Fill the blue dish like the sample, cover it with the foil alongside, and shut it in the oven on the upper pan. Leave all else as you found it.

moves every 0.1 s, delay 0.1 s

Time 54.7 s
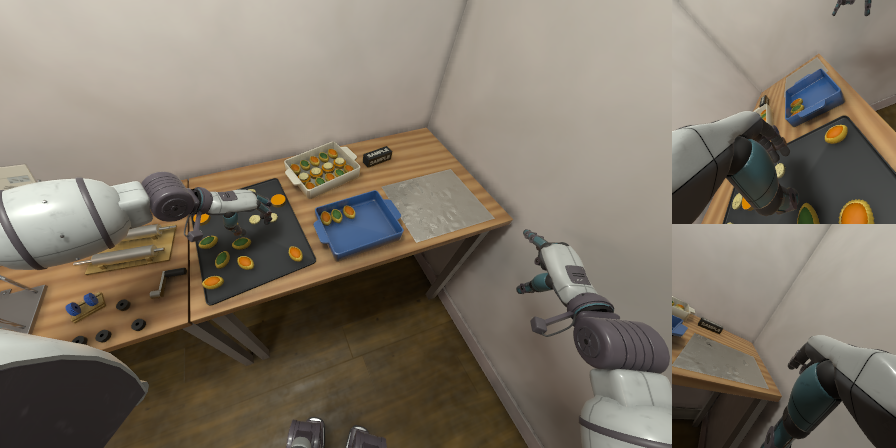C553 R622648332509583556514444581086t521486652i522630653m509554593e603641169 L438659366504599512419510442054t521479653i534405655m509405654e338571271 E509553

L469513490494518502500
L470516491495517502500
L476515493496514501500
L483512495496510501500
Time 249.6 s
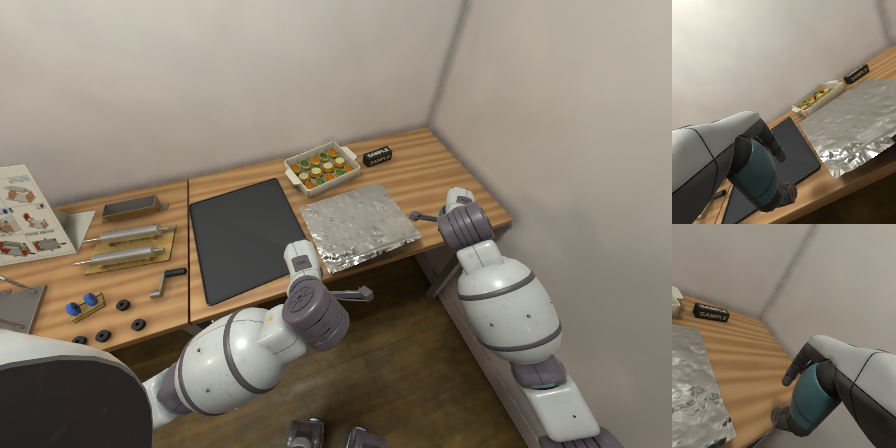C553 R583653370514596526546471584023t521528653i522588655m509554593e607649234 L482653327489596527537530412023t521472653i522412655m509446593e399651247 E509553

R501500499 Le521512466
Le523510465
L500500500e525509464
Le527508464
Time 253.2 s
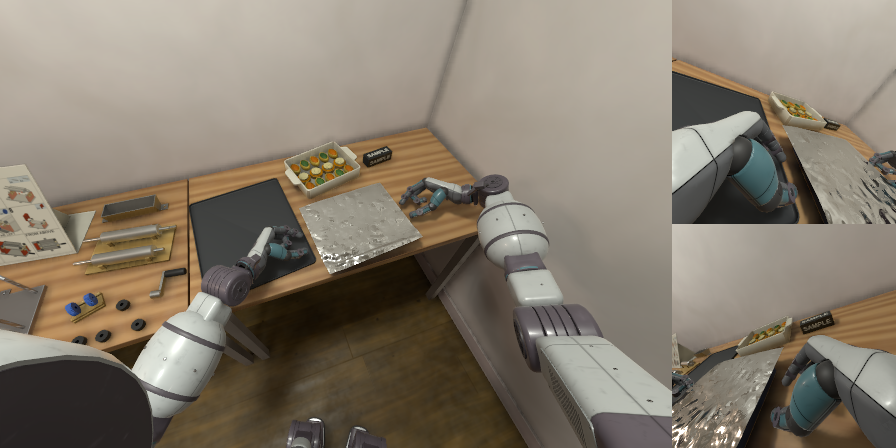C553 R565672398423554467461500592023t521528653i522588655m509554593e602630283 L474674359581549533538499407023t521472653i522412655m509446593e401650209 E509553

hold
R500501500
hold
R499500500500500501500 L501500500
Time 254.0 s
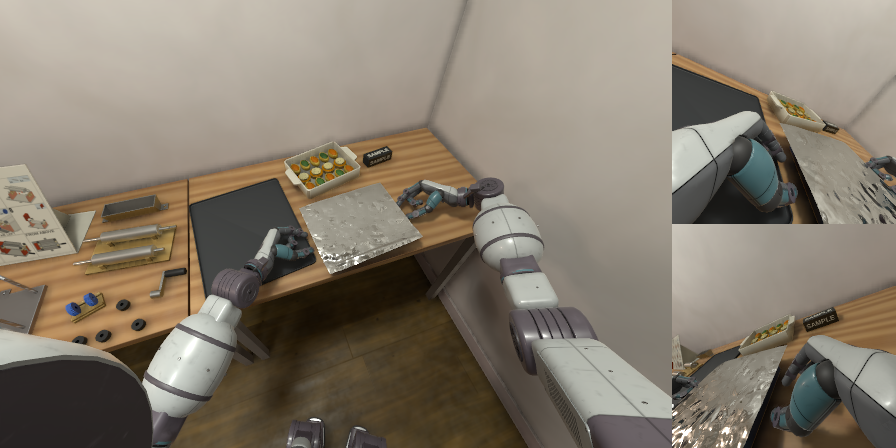C553 R559674395421551466461500592023t521528653i522588655m509554593e600633280 L480676362581547534538499408023t521472653i522412655m509446593e408654211 E509553

R481503493499500504500 L521502508
R484502493499500502500 L516503506
R487501494 L513501506
R489502495 L510501504
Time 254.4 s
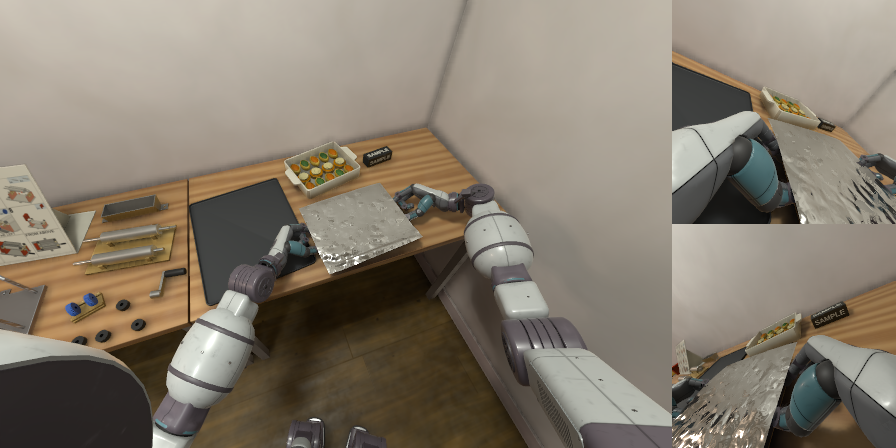C553 R553674393419548466462500592023t521528653i522588655m509554593e598636278 L486677365581547534539500408023t521472653i522412655m509446593e415656213 E509553

R492501497 L508500502
Ri500499500
L507500501501501500500
Li500500499
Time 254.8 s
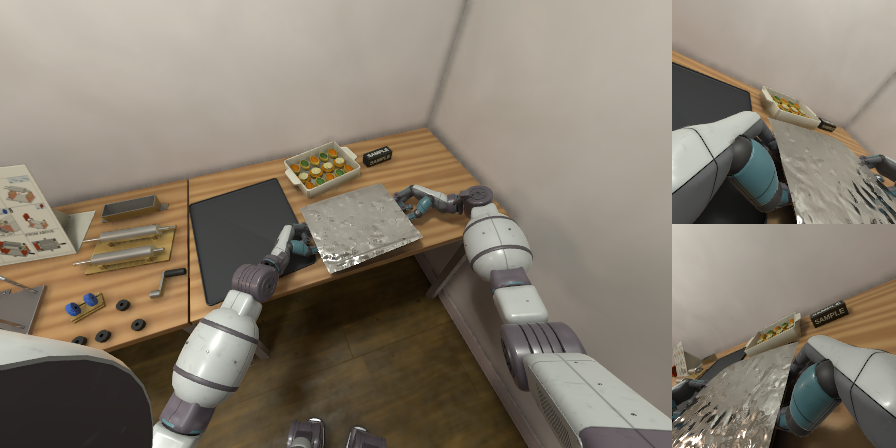C553 R553675392418547467463500593023t521528653i522590655m509554593e597637276 L487677365581547535540499408023t521472653i522412655m509446593e418657214 E509553

Rt501499501i500498500
Lt501501500
Li500501500
R493499497i500497500 L505498502t501497500
R493491497t502500500 L505490501t502492499i501505500m500500497e498500505
R493482497 L505481501t502488498i501509499m500501496e499501505
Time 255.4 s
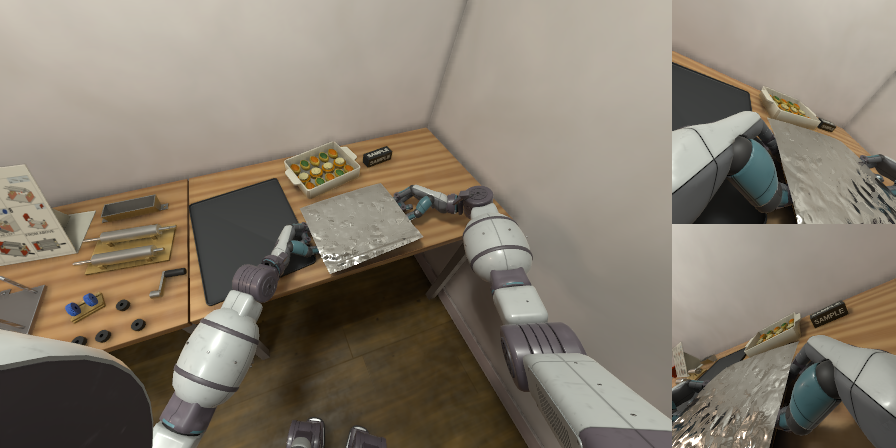C553 R553674392418547468463500593024t521527654i522589655m509554593e598638275 L487677365581548535539500408023t520472653i522412654m509446593e418657213 E509553

R493474497 L506471501i501510498m500500496e501501506
R494471496500498500500 L506468501500502499500t502494499i501508499m500500496
R494467497i500497500 L506464502t502498500i501504500m500500496
R495465496499499500500t503502499 L505463502500503499500t501500500i500502500m500500496
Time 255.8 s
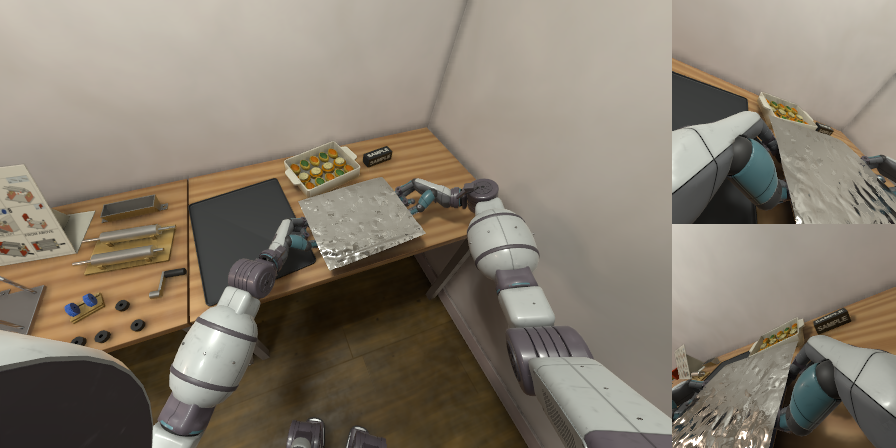C553 R552665392418547468464500593025t520527654i522588655m509554593e600637274 L487668365581548535540499408015t520465652i523414654m509446588e419657214 E509553

R496463496498500503500 L505460503501504497500t501501500i500501500m500500496
R497461494498501506500t504502500 L504458504503506494500t502501501m500500498
R498458493497502509500t504502500 L503456506504507491500i500500501m500500501
R499456492496503510500 L502454507504507489500t501501501i500499501m500500503
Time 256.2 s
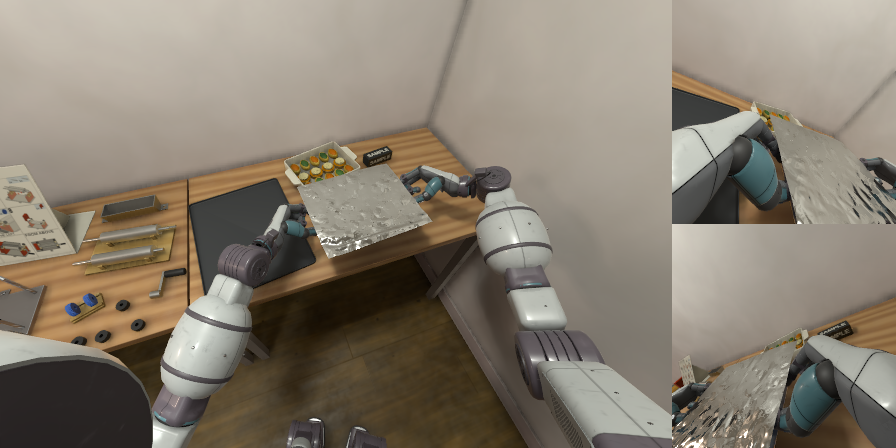C553 R553648391414541470467501594024t520527653i522588655m509554593e603638270 L487651366584543532536499407017t520467653i522414654m509446583e413657220 E509553

R500455492496504511500 L502452508504507488500m500500504
R500456491496504512500t505502500 L503453508505508488500t501500500i500501500m500500504
R500455491497504512500t505503500i500498500e503504489 L503453508505508488500m500500503
R500455491497505512500 L503454508504508488500t502504500i500499500m500500503
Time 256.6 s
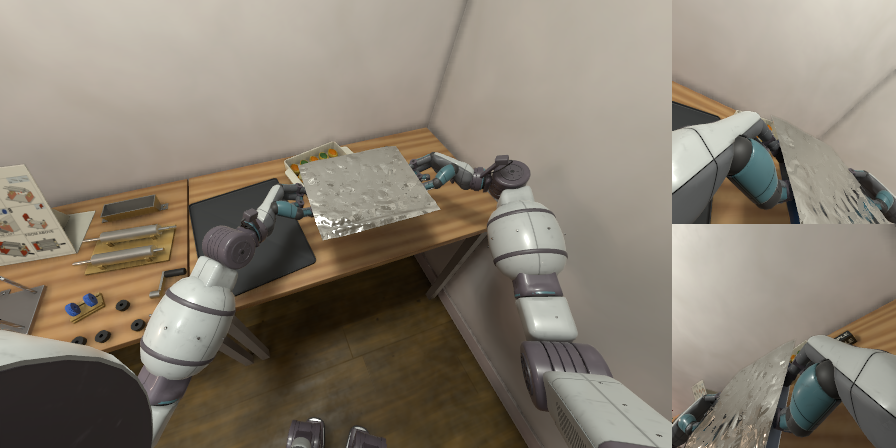C553 R555632389408528474474501596024t520527653i522588655m509554593e604639267 L487634369592529528529499404017t520467653i522413655m509446587e405654227 E509553

R500455491497505512500 L504453508503508487500i500499500
R500455491497505513500i500499499 L504453507503508487500
R500454491498505513500 L504453507503508487500
R500454491498506513500t505502500 L504454508503508488500m500500501
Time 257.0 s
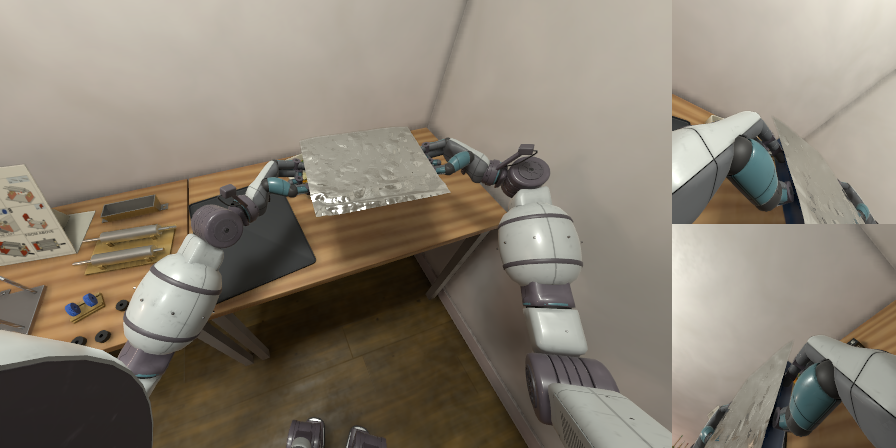C553 R556614386402512482482501598023t521528653i522587655m509554593e605641261 L487615373597512520520499402019t520469653i522413654m509446590e395650239 E509553

R500454491498506512500 L503453508502507488500
R500454492499506513500i500501500 L503454507502507488500
R500453492499506513500 L504453507502507487500
R500455492499507513500i500502501 L504454508502507487500
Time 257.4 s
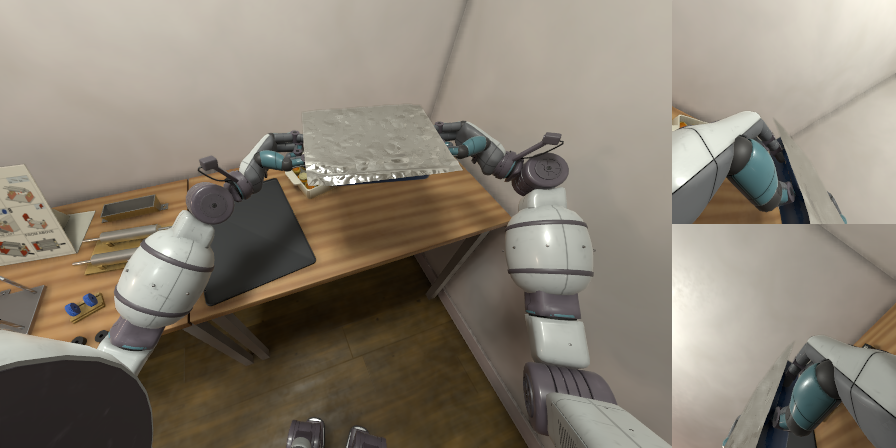C553 R557595383401495490490501600022t521528653i522587654m509554593e603644257 L488597376599495511511499401020t520470653i522412654m509446591e390646250 E509553

R500453492499507513500 L504453508501507487500
R500454491500507513500 L504453507501507488500
R500453491500507513500t505500501 L504453507501507488500
R499454491500507513500 L505454507500507487500
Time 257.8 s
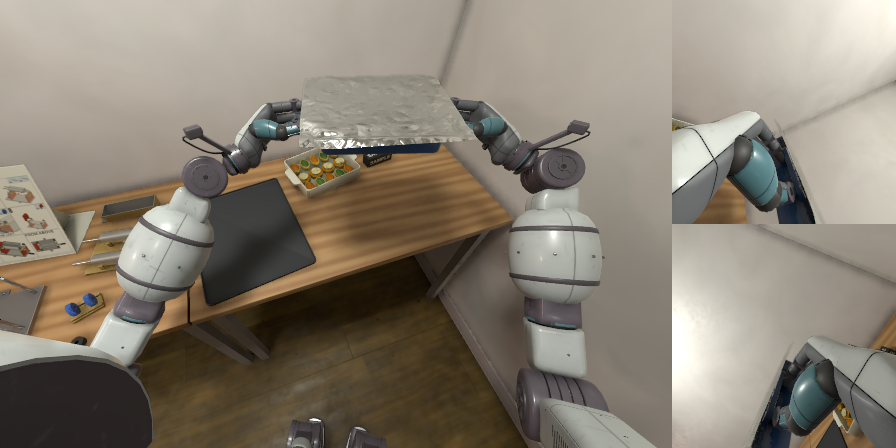C553 R558576380402478499499501600022t521529653i522588655m509554593e601646255 L488578380598478502501499400021t520470653i522412655m509446591e392644262 E509553

R498453492500507513500 L505453507500507487500
R498454492501507513500t504499500 L505454507500506488500
R498457493501507512500 L505456506500506488500
R498461493501506511500t503499500 L505461505499505489500
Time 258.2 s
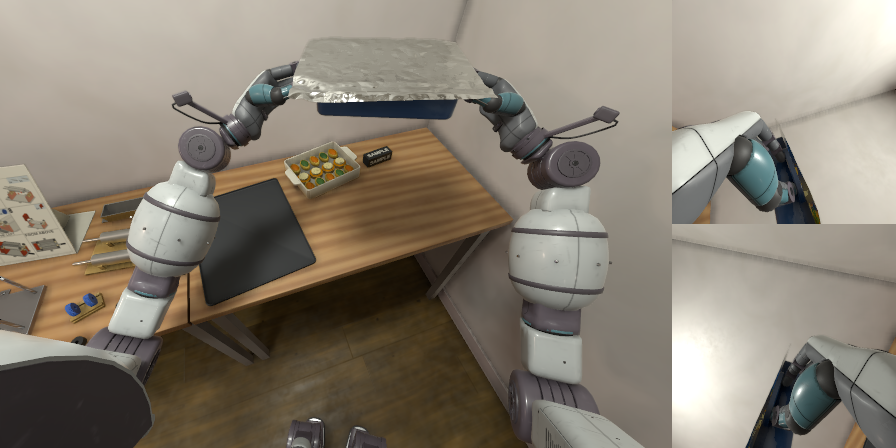C553 R559557378408462508508501600022t523529653i522588655m509554593e597648255 L489559384592462493492499400021t521470653i522411655m509446591e398644274 E509553

R498467494501505509500 L505467504499504491500
R498473495501504507500 L504474502500504493500
R498483497t502499501e492501504 L503483500
R498492498500501502500e493501503
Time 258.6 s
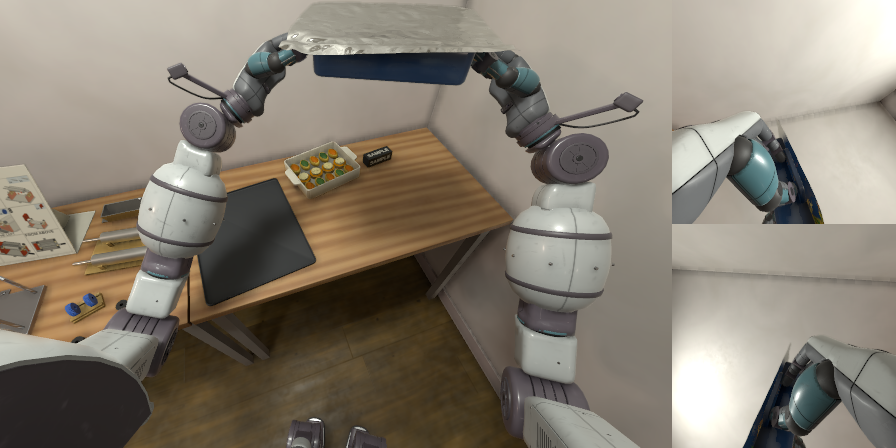C553 R559543375414450513515501599023t523528653i522588655m509554593e594648257 L490546386586451487485499401021t522471653i522412655m509446591e405642283 E509553

Ri499500500e497501501
R497498499t501500500
hold
hold
